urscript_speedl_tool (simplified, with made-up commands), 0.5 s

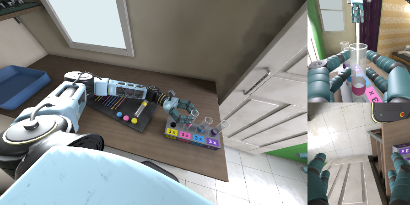R 466 315 5, 0 100 0, -90 0 44, 112, tips 19 -66 131, 19 66 131, -19 66 131, -19 -66 131. L 164 400 219, 80 0 -60, -60 1 -80, 23, tips 19 19 130, 19 -20 131, -19 -20 131, -19 19 131. Base. Head 26 53. Camera 566, 0 80 59, 100 0 0

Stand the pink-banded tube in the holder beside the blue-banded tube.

right: speedl(in_tool([0.000, 0.000, 0.000, 0.00, 0.00, 0.00]), a=5)
right: rq_move(0)
right: set_thumb([0.000, 0.000, 0.000])
right: set_index([0.000, 0.000, 0.000])
right: set_middle([0.000, 0.000, 0.000])
right: set_ring([0.000, 0.000, 0.000])
left: speedl(in_tool([-0.045, 0.002, 0.000, 0.00, 0.00, 0.00]), a=5)
left: rq_move(237)
left: set_thumb([0.000, 0.000, 0.000])
left: set_index([0.000, 0.000, 0.000])
left: set_middle([0.000, 0.000, 0.000])
left: set_ring([0.000, 0.000, 0.000])
set_base([0.000, 0.000, 0.000])
set_head([0.00, 0.00])
